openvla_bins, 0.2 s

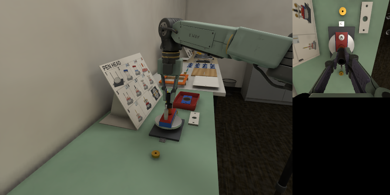R 90 -4 636, 2 93 38, 94 12 -32, 17. Camera 1186, -2 -92 -38

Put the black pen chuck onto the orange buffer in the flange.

128 132 130 128 128 128 1
